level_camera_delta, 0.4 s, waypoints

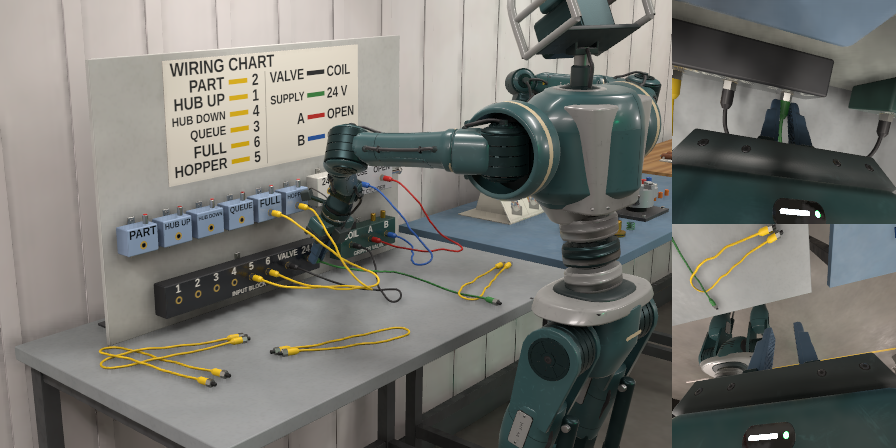R 485 446 2190, 19 96 -18, 68 0 74, 28. L -51 645 2099, -34 89 32, 68 0 73, 12. Base. Camera 723, 0 26 97, 100 1 0

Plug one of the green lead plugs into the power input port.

R500500500 L503500498501501501488 B500500500
